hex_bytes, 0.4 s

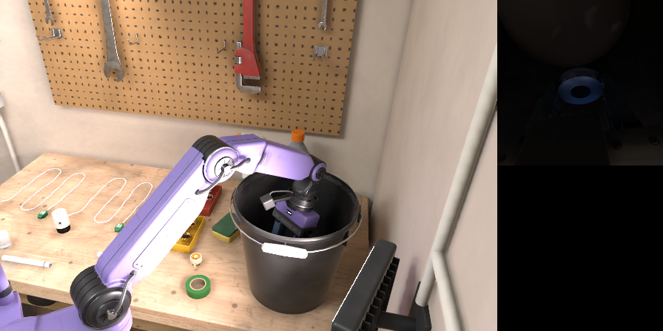R 83 667 711, -26 95 -19, 58 0 -81, 52. Camera 796, 0 52 85, 100 0 0

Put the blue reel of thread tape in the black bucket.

95A854B4B8108198198E3
